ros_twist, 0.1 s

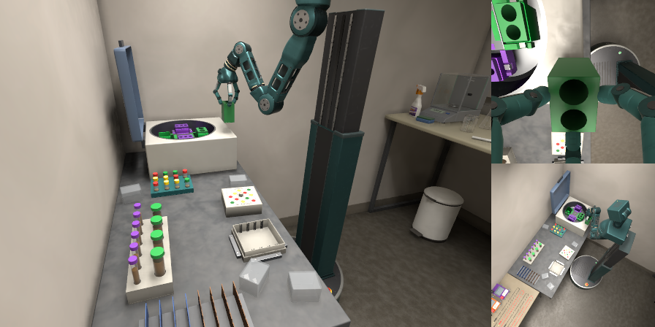R 285 -309 334, 0 0 -100, -81 59 1, 54, tips 0 -35 152, 32 18 152, -30 17 152. Base. Camera 665 923 610, -33 -84 -42, -94 35 3

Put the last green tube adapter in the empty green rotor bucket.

twist: {linear: {x: 0.000, y: 0.000, z: 0.000}, angular: {x: 0.00, y: 0.00, z: 0.00}}
gripper: {position: 0.039}
thumb: {thumb_x: 0.000, thumb_y: 0.000, thumb_z: 0.000}
index: {index_x: 0.000, index_y: 0.000, index_z: 0.000}
middle: {middle_x: 0.000, middle_y: 0.000, middle_z: 0.000}
cmd_vel: {linear: {x: -0.007, y: 0.000}, angular: {z: 0.07}}
